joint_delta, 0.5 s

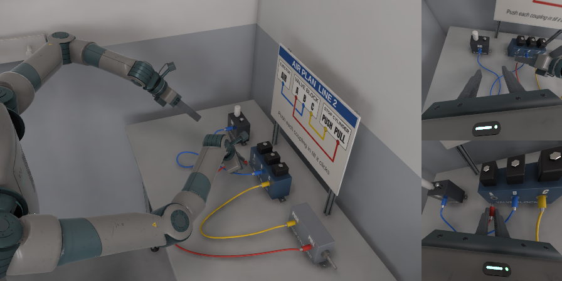R joints 60 -8 -61 54 -149 58 62, 815 191 59, 55 34 -76, 1 -91 -41, 14. L joints 81 66 -86 118 -128 61 74, 679 357 202, 66 -7 -75, 14 -97 21, 60. Torso joints 786. Base. Camera 299 -847 1118, 27 72 -64, 94 -34 1

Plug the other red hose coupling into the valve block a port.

R547477456388573429476486 L499499500498500499499500 B500500500
